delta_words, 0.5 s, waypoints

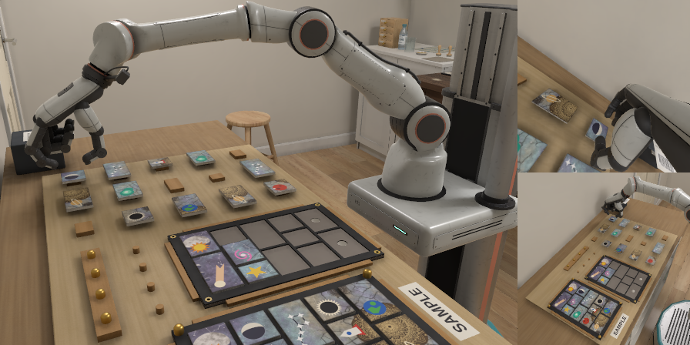R -413 389 959, 0 100 -1, -91 -1 -41, 29, tips 23 31 156, 23 101 158, 9 62 105, -14 57 94, -30 55 84. Base. Camera 442, 0 39 92, 100 0 0

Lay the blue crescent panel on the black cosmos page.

R down 28 away 1 tipaway 0 close 1t500500500i500500500m500500500r500500500l500500499 B500500500
